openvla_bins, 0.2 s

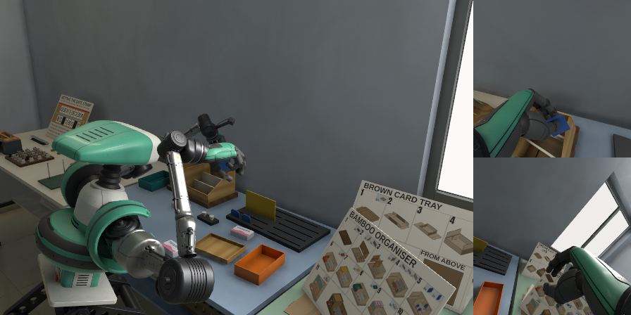R -8 46 1195, 42 74 53, 76 -61 25, 18, tips 15 30 124, 24 63 125, 7 63 125, -10 41 66, -21 39 59. L -52 -12 1901, 29 88 37, -3 40 -92, 1, tips 15 -39 125, 23 -55 125, 6 -55 125, -10 -43 56, -22 -42 51. Base. Camera 1605, 1 -94 -33

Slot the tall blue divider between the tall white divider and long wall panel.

128 128 128 128 128 128 49 128 128 128 128 128 128 128 128 128 128 128 128 128 128 128 114 121 155 127 111 121 0 128 128 128 128 128 128 128 128 128 128 128 128 128 128 128 128 128 128
